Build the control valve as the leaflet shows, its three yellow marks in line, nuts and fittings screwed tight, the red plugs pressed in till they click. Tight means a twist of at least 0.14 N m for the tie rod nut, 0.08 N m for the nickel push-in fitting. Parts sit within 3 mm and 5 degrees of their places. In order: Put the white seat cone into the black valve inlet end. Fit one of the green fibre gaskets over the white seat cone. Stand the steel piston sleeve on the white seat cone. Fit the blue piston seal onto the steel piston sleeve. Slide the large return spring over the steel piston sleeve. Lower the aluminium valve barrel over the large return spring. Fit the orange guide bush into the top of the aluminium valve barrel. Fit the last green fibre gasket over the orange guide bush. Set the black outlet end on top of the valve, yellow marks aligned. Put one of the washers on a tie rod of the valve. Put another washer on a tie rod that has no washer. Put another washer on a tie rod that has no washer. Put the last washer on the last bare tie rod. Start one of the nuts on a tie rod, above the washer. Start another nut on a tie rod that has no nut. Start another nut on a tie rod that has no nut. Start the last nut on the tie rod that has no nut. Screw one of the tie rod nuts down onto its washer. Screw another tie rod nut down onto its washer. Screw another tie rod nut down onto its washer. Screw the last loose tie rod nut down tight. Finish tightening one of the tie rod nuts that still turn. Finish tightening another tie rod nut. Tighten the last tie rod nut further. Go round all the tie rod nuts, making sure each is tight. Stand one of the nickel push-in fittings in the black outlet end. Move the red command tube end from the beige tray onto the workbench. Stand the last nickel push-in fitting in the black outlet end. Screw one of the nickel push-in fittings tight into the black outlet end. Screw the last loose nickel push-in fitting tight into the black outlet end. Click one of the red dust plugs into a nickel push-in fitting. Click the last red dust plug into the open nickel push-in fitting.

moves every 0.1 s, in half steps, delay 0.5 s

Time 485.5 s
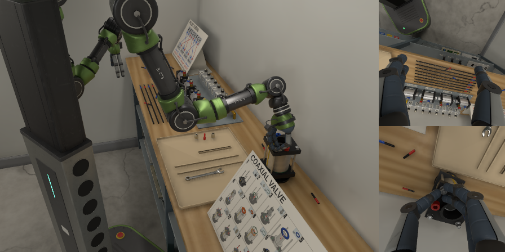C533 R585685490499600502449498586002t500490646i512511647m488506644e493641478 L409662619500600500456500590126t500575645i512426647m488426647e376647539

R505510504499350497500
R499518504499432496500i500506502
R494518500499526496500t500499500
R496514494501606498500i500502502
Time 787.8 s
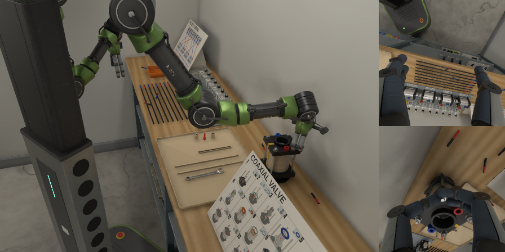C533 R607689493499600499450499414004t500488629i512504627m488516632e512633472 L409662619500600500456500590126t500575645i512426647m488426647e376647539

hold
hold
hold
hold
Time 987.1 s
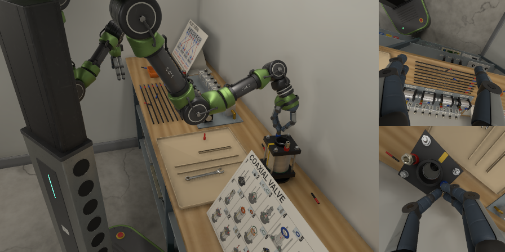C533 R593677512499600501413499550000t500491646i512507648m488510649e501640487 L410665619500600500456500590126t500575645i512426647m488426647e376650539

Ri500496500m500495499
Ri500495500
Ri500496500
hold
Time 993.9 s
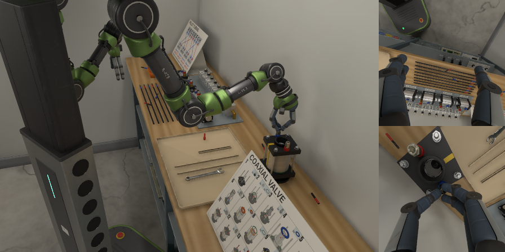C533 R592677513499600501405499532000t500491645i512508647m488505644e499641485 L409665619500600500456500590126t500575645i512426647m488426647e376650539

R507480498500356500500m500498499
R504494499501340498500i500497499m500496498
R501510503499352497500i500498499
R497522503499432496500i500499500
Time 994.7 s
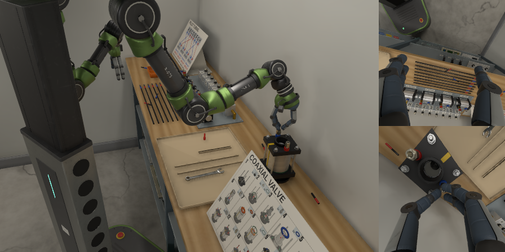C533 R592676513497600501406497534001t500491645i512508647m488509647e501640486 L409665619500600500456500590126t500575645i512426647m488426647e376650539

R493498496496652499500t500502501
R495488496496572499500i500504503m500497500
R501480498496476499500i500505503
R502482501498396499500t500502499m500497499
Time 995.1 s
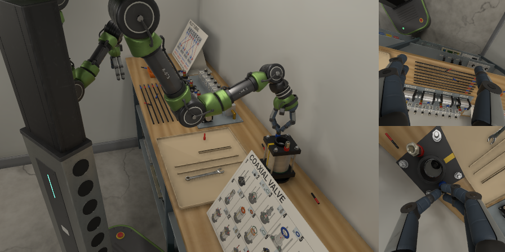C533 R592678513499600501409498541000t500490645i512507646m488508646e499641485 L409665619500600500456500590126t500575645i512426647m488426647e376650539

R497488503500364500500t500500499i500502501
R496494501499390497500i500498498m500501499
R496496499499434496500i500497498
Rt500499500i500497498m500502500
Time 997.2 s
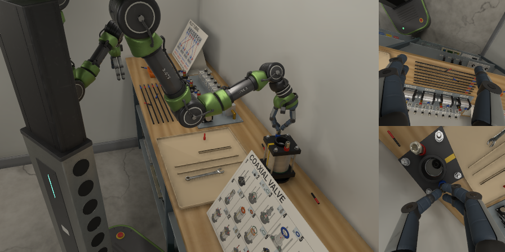C533 R592677513499600500404499528000t500491645i512508647m488508646e498642484 L409665619500600500456500590126t500575645i512426647m488426647e376650539

R495492496497572497500t500502500i500502502
R498484499497476497500t500503500i500504502m500498501
R504482499498396499500
R509484499498356499500t500500499i500500499m500499498
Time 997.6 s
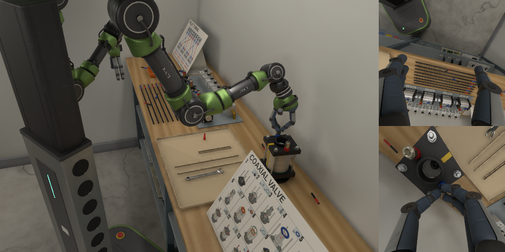C533 R592678513499600501414498550000t500490646i512507646m488508646e501640487 L409665619500600500456500590126t500575645i512426647m488426647e376650539

R506496500501340498500t500499500
R501512503501352496500
R497520503501432496500m500501500
R494522498499528496500
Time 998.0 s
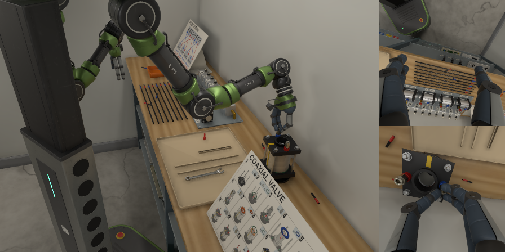C533 R592678513499600501448499586000t500491646i512508647m488509648e506637490 L410665619500600500456500590126t500575645i512426647m488426647e376650539

R498518495499606497500i500499501m500504503
R503512491498648499500i500498501m500506504
R501504492498664499500m500507504
R496500494499654497500i500500502m500507504
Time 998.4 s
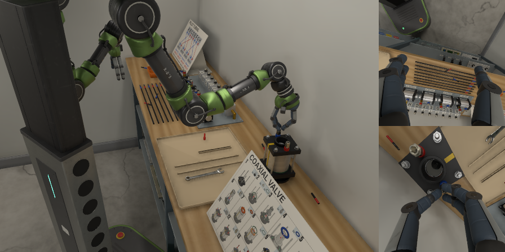C533 R593677513498600500403498524000t500491645i512508646m488507646e499641485 L409665619500600500456500590126t500575645i512426647m488426647e376650539

R494492498497572497500t500501499i500501502m500504503
R497486501497476497500t500502499i500504502m500502501
R504484501498396499500t500501500i500503499m500495497
R508484501500356500500i500505498
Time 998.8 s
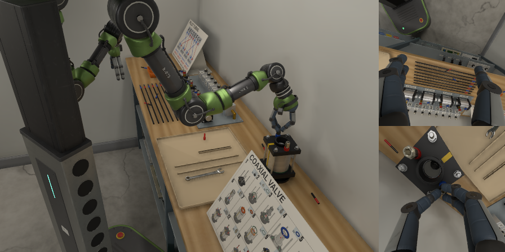C533 R592678513499600501413498550000t500490646i512507646m488508647e501640487 L409665619500600500456500590126t500575645i512426647m488426647e376650539

R506496500501340498500i500506499m500495497
R503510503499352496500t500499500i500503498m500499499
R497520501499434496500i500499500
R494520498499530496500i500497501m500501501
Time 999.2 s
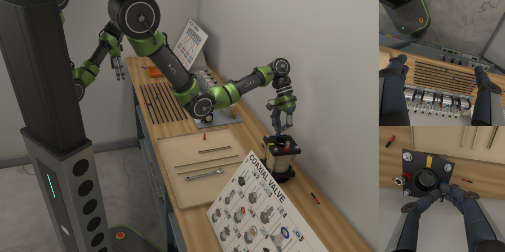C533 R592678512500600501448499586001t500491645i512506647m488513650e506637490 L409665619500600500456500590126t500575645i512426647m488426647e376650539

R496512492501608498500m500502501
R501508490500646500500i500494501m500504503
R499504491498662499500t500501500i500494501m500506504
R496500492496652499500t500502500m500507504
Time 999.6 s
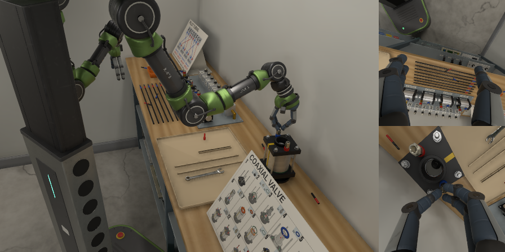C533 R593677513498600500403498524001t500491646i512512646m488507646e499641485 L409665619500600500456500590126t500575645i512426647m488426647e376650539

R495494496496572499500m500507504
R498488499498476499500t500503499i500499500m500505502
R504484499498398499500i500503500m500499499
R509484499501358498500t500499500i500505499m500494497
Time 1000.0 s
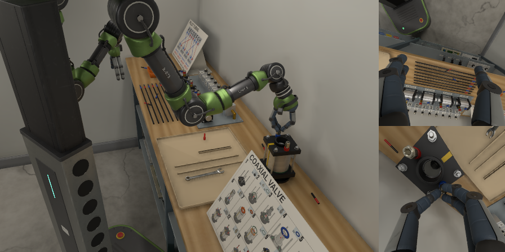C533 R592678513499600501413499550000t500490646i512508646m488506646e501640487 L409665619500600500456500590126t500575645i512426647m488426647e376650539

R506494502501342498500i500508499
R503510503499352496500i500508498
R497522503499432496500i500502499
R494522498499528496500i500497500
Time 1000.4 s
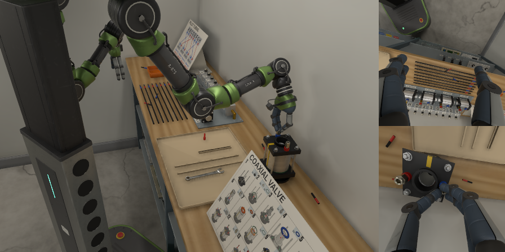C533 R592678513499600501448499585001t500491646i512505647m488514650e506637490 L410665619500600500456500590126t500575645i512426647m488426647e376650539

R496514492501606498500
R499506489500648500500i500493501m500501500
R499502491498664499500t500502499i500492501
R494498492496654499500t500503499i500491500m500502500
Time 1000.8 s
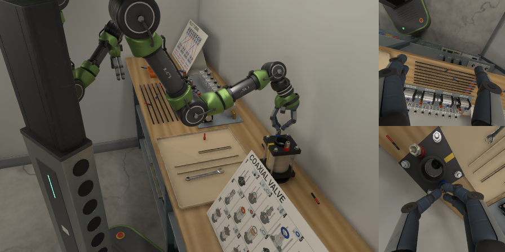C533 R593677513498600500406498534002t500491646i512511647m488509647e499641485 L409665619500600500456500590126t500575645i512426647m488426647e376650539

R495492496496572499500t500504498i500492500
R498486499496476499500t500505498i500495499
R504482499498398499500t500505498i500499498m500498499
R509484499501356498500
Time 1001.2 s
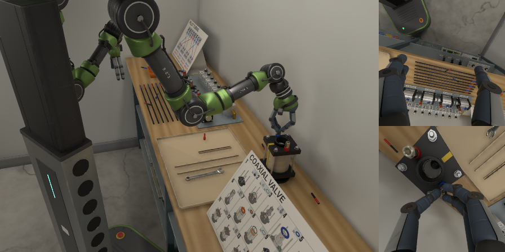C533 R592679513499600501413498550002t500490646i512510646m488507646e501640487 L409665619500600500456500590126t500575645i512426647m488426647e376650539

R508496501501342498500t500497501i500504498m500499500
R503510503499352496500t500496502i500505499
R497522501499432496500i500503499
R494522498499528496500i500501500
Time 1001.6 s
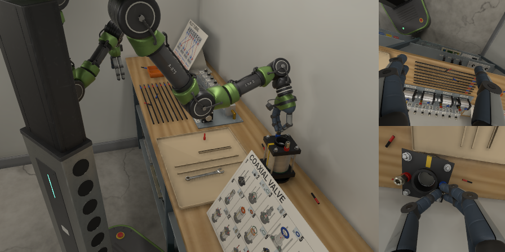C533 R592678513499600501448499585000t500492645i512505648m488510647e506637490 L409665619500600500456500590126t500575645i512426647m488426647e376650539

R496518492501606498500i500499501m500499500
R501514492500648500500i500497502m500499501
R501506492498664499500i500499503
R496498494498654499500m500499501
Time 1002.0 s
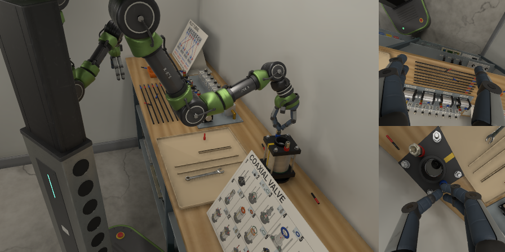C533 R593677513498600500403498525000t500492645i512508646m488509646e499641485 L409665619500600500456500590126t500575645i512426647m488426647e376650539

R495486496496572499500t500501499i500500503
R498476499496476499500t500502498i500501502m500498499
R504476499498398499500
R507480492499358497500t500500501i500503498m500500499
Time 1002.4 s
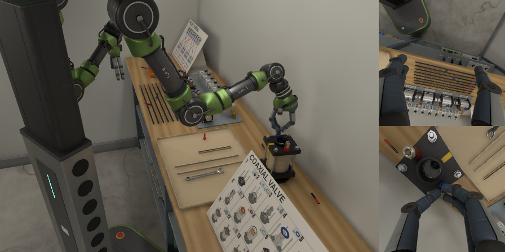C533 R592678513499600501413498550001t500490646i512508646m488508646e501640487 L409665619500600500456500590126t500575645i512426647m488426647e376650539

R502486458501344498500t500499501i500506498
R494494426499346496500i500501497
R487498426499382496500i500499499
R487504447i500497500
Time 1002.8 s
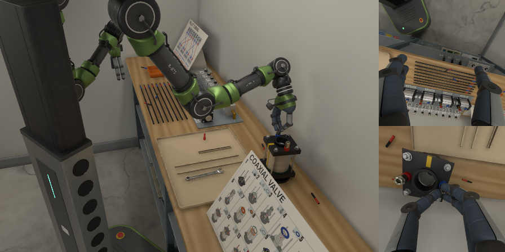C533 R592677513499600501448499585000t500491645i512507649m488508647e506636490 L409665619500600500456500590126t500575645i512426647m488426647e376650539

R488504475
R492504491
R496500499500496500500
hold
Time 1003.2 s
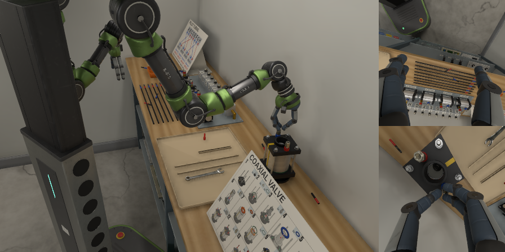C533 R592675509498600500403498525001t500491645i512511647m488508646e499642483 L409665619500600500456500590126t500575645i512426647m488426647e376650539

hold
R497498497
hold
hold
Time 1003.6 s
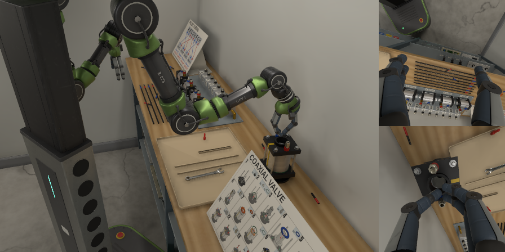C533 R591676502500600500400500495000t500491645i512508647m488508646e494644479 L409665619500600500456500590126t500575645i512426647m488426647e376650539

hold
hold
hold
hold
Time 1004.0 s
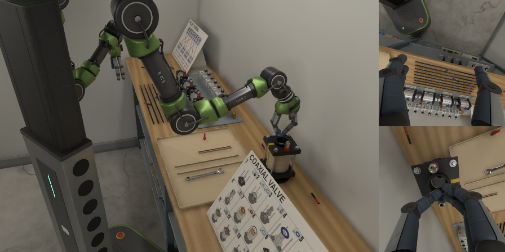C533 R591676502500600500400500494000t500491645i512508647m488508646e494644478 L409665619500600500456500590126t500575645i512426647m488426647e376650539

R498498499
hold
R500498500
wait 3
R503496541501500498500
R505494578
R506494580503500499500
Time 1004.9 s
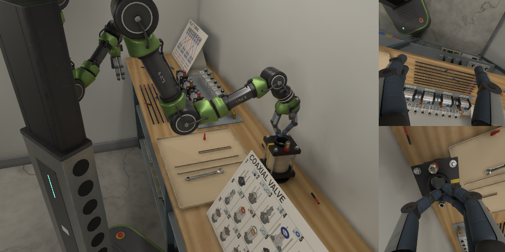C533 R591676502499600500400499494000t500491645i512508647m488508646e494644478 L409665619500600500456500590126t500575645i512426647m488426647e376650539

R503498552
R501502522
R498506506
R496512499
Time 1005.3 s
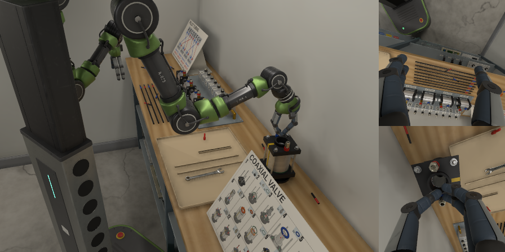C533 R591676505500600500400500494000t500491645i512508647m488508646e494644479 L409665619500600500456500590126t500575645i512426647m488426647e376650539

R497518497500508500500
R501520496500550500500
R506516496500598500500
R504514493498636499500m500500501
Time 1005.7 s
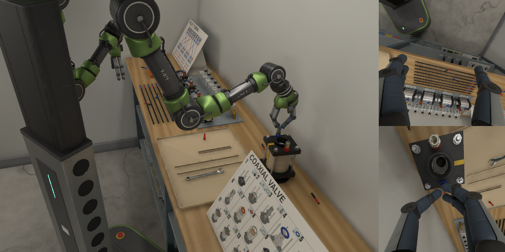C533 R592676514500600500400500494000t500491645i512508647m488508646e497643482 L409665619500600500456500590126t500575645i512426647m488426647e376650539

R505504491498656499500m500499501
R499500491498664499500m500497501
R496496494497652497500t500500501i500501501m500495500
R496490499497572497500m500494499
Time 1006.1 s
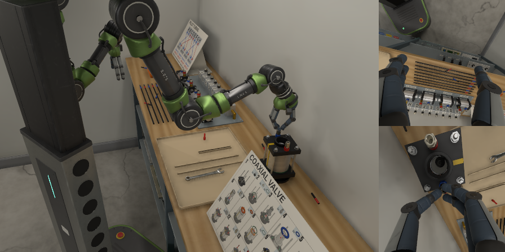C533 R592677513500600501400500500000t500491645i512508647m488508646e497643483 L409665619500600500456500590126t500575645i512426647m488426647e376650539

R497484501496476499500i500501501m500493497
R504480499498396499500m500494496
R509482499500354500500
R506496500501340498500t500500499i500497498m500505501
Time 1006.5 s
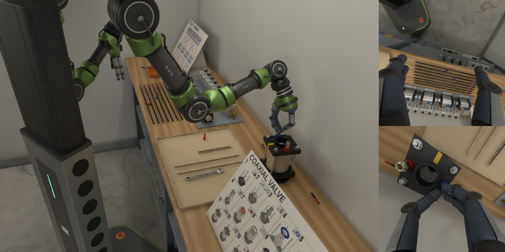C533 R592678512499600502434498575001t500491645i512508646m488509648e503639488 L409665619500600500456500590126t500575645i512426647m488426647e376650539

R501510503501352496500
R497520503499432496500i500499499m500505502
R496520499499528496500
R498516495501606498500i500501501m500503502
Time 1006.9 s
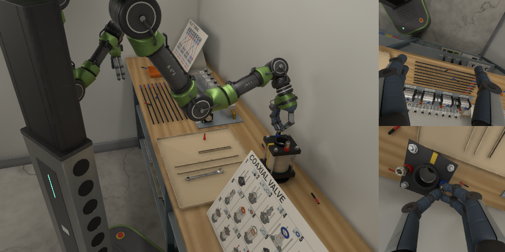C533 R592677513499600501429499570000t500491646i512510648m488503645e504638489 L410665619500600500456500590126t500575645i512426647m488426647e376650539

R501512492501646498500i500502502m500504503
R501506492498662499500i500505503m500506504
R496502494498652499500i500507504m500507505
R496496499496572499500i500508504m500508505
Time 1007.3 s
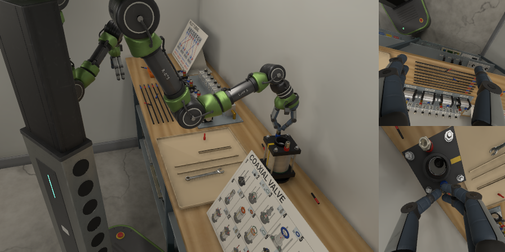C533 R593677513499600500401499514000t500491645i512507646m488507645e498642484 L409665619500600500456500590126t500575645i512426647m488426647e376650539

R497490501498476499500i500509504m500509505
R503488503498396499500
R508488503500356500500i500499498m500502500
R503498503501340498500
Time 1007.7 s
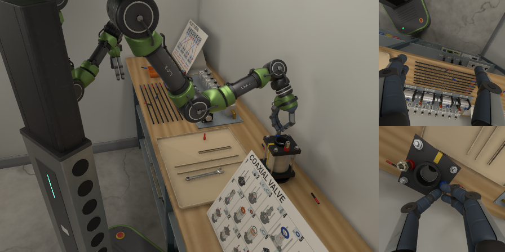C533 R592677512500600501434499575000t500491645i512507646m488506645e503639488 L409665619500600500456500590126t500575645i512426647m488426647e376650539

R501510503501352496500
R496520501501432496500i500498499
R494520498501528496500
R498516493501606498500i500499501
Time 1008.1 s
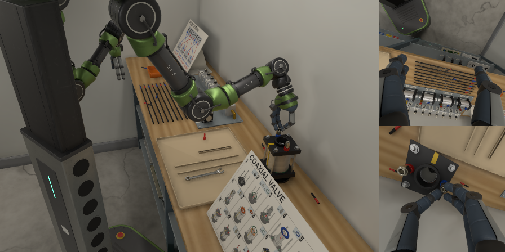C533 R592677512499600501436499577003t500491645i512512650m488510649e504638489 L410665619500600500456500590126t500575645i512426647m488426647e376650539

R503512491501646498500i500501503
R501506490499664497500
R496502492496654499500i500505504
R496496494496572499500i500509505
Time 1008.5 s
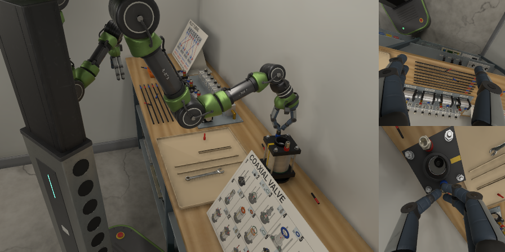C533 R593677513499600500401499513000t500491645i512508646m488509647e498642484 L409665619500600500456500590126t500575645i512426647m488426647e376650539

R496488499498476499500i500515506
R502484501500396500500i500520506
R506484502501356498500i500520506
R503498503501340498500i500519504
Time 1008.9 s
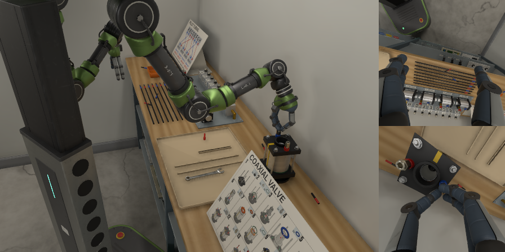C533 R592677513500600501434499575000t500491645i512502644m488508647e503639488 L409666620500600500456500590126t500575645i512426647m488426647e376650539

R501512504499352496500i500498499
R497520503499434496500i500489497
R496520499501528496500i500486496
R498512493501606498500m500499500
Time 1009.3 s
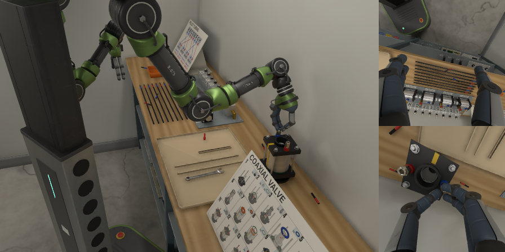C533 R592676512499600501429499570003t500491645i512513649m488508647e504638489 L410665619500600500456500590126t500575645i512426647m488426647e376650539

R501504490501646498500i500492497
R499498491499662497500t500501500i500489496
R496494494497652497500t500502500i500486494
R495488496497572497500i500483493m500501501
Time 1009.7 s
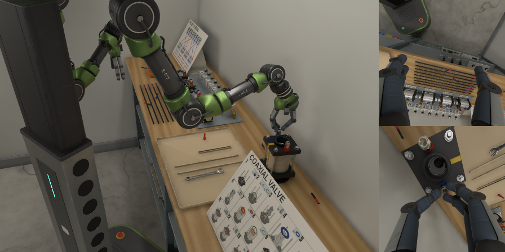C533 R593678513499600500401499514004t500491645i512515649m488508647e498642484 L409665619500600500456500590126t500575645i512426647m488426647e376650539

R498480499496476499500t500504500i500482492
R505478498498398499500t500505499i500483492m500502501
R511480498500356500500
R506496500501340498500t500499500i500509504m500500499
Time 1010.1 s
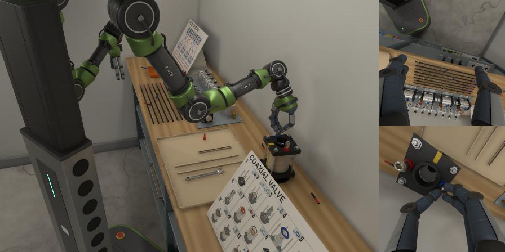C533 R592679513499600502434498575003t500490646i512511648m488507646e503639488 L409665619500600500456500590126t500575645i512426647m488426647e376650539

R503512503501352496500t500499499m500499499
R497522503501432496500
R496520501501528496500i500504501
R496516494501606498500m500500501
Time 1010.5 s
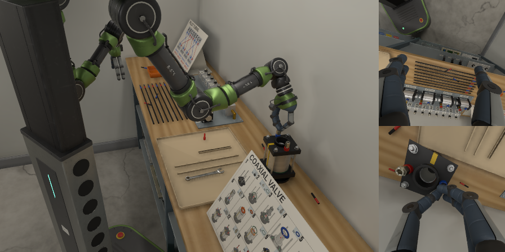C533 R592677513499600500429499570000t500492646i512499643m488509647e504638489 L409665619500600500456500590126t500575645i512426647m488426647e376650539

R501512492500646500500i500505502
R501508492498664499500i500510504m500503504
R496504492496654499500i500514505
R494494498497572497500i500516506m500502502
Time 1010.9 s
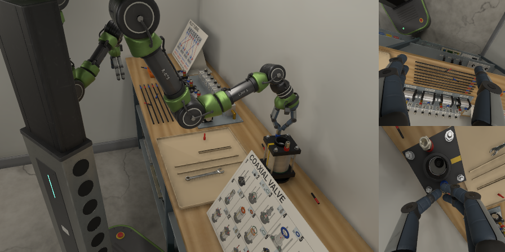C533 R593677513500600500401499513000t500491645i512506646m488508646e498642484 L409665619500600500456500590126t500575645i512426647m488426647e376650539

R496486501499476497500i500518506
R501484503498396499500i500519506m500498498
R505486504500356500500i500519505m500498496
R505498504499342497500i500506502m500497497
